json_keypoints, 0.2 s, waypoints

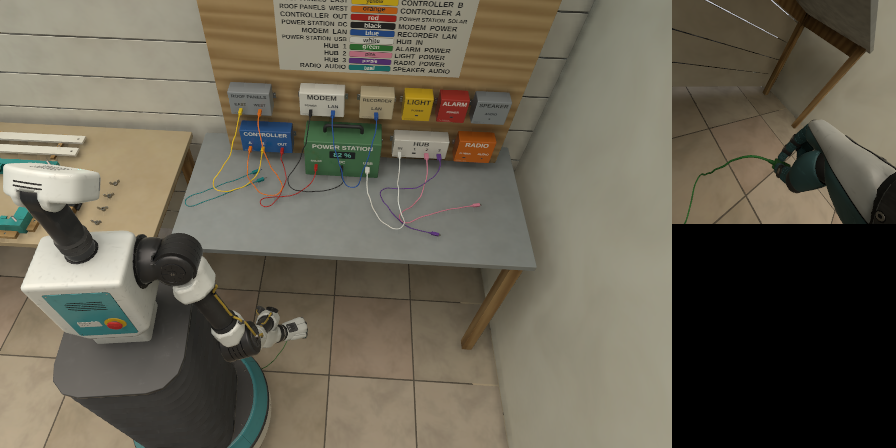R 163 -430 503, 18 -11 -98, 37 -91 17, 0, tips 16 41 123, 16 60 125, 7 45 63, -10 43 56, -22 42 51. Base. Camera -582 -502 2168, 60 -5 -80, -7 -100 1
{"arm": {"points": [140.6, -416.5, 620.2, 158.9, -420.4, 501.2, 166.4, -438.6, 504.6], "thumb": [15.5, 40.9, 122.9], "index": [16.4, 59.5, 125.3], "middle": [6.8, 44.9, 62.7], "ring": [-9.9, 43.4, 56.1], "little": [-22.0, 42.3, 50.5]}, "base": [0.0, 0.0, 0.000]}

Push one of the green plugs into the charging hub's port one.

{"arm": {"points": [138.7, -420.8, 621.6, 157.4, -423.9, 502.7, 165.1, -442.1, 506.1], "thumb": [20.3, 57.6, 115.2], "index": [17.9, 47.9, 121.5], "middle": [6.8, 44.9, 63.0], "ring": [-10.1, 43.3, 56.3], "little": [-21.7, 42.3, 50.4]}}
